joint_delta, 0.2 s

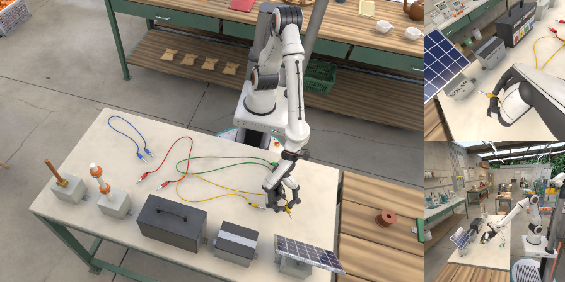R joints -23 9 124 -71 24 158, 654 197 935, 49 54 -68, 45 -83 -33, 0, tips 25 52 154, 26 80 156, 9 64 89, -14 61 79, -31 59 72. Torso joints 459. Base. Camera 1211 27 1985, -60 -14 -79, -26 96 3

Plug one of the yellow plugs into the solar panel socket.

R432555429476666501500t501514493i502487493m500499501r499500500l501500500 B500500500
